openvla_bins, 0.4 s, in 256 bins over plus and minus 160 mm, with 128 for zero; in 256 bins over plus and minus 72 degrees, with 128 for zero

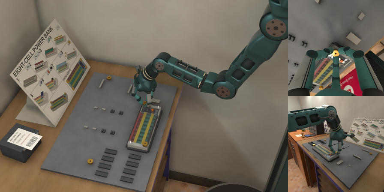R 6 26 1738, 1 73 68, 98 12 -14, 16, tips 0 -17 152, 14 8 152, -14 8 152. Base. Camera 1267, 0 -73 -68

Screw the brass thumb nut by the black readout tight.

127 128 127 128 128 128 2 128 128 128 128 128 128 128 128 128 128 128 128
